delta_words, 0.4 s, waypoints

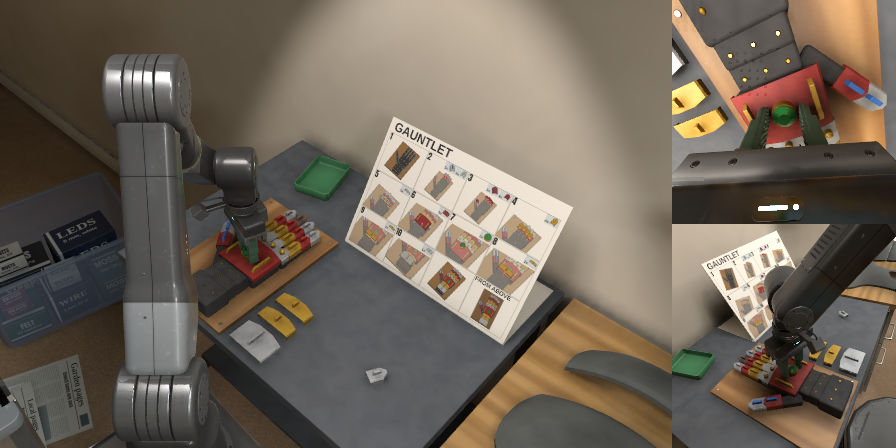R -188 1004 980, -1 100 0, -49 -1 87, 36. Base. Camera 1057, 0 69 73, 100 0 0

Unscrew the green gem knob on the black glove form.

R away 1 cw 52 B500500500
